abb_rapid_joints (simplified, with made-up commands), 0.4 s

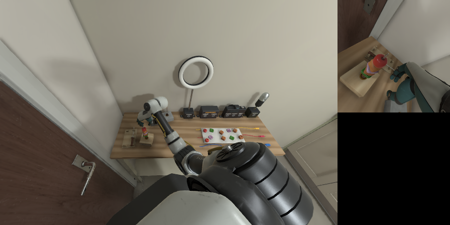R joints 21 7 95 34 -88 -50, 519 -190 78, 8 -4 -100, 58 82 2, 30, tips 15 24 124, 23 69 126, 6 69 125, -10 40 66, -21 39 59. Torso joints 455. Base. Head -36 47. Camera 56 -50 697, 55 -39 -74, -59 -81 0
MoveAbsJ [20.9,6.6,95.3,33.8,-88.3,-49.7], v10, fine, tool0;
g_MoveTo 30.1;
Set_thumb [14.5,24.0,124.5];
Set_index [23.4,69.1,125.5];
Set_middle [6.0,69.0,125.2];
Set_ring [-9.7,40.4,66.2];
Set_little [-21.3,39.4,59.5];
Set_torso [455.2];
Set_base [0.0,0.0,0.0];
Set_head [-35.9,47.4];

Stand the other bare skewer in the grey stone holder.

MoveAbsJ [31.0,2.1,80.2,39.9,-96.9,-43.7], v200, fine, tool0;
g_MoveTo 30.5;
Set_thumb [15.1,23.7,123.7];
Set_index [23.4,69.0,125.5];
Set_middle [6.0,69.1,125.2];
Set_ring [-9.7,39.7,65.6];
Set_little [-20.7,39.4,59.7];
Set_base [0.1,0.0,0.0];
